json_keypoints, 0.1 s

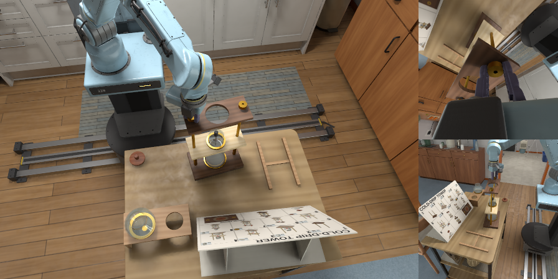R 541 308 1068, 0 0 -100, -58 -82 0, 23. Base. Camera 1002 275 1742, -49 8 -87, 15 99 0
{"arm": {"points": [540.9, 308.2, 1187.6, 553.2, 325.6, 1067.5, 528.2, 290.4, 1067.6]}, "base": [0.0, 0.0, 0.000]}

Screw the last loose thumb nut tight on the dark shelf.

{"arm": {"points": [545.6, 303.2, 1186.6, 560.2, 310.6, 1066.6, 530.4, 295.7, 1066.6]}, "base": [0.0, 0.2, 0.000]}
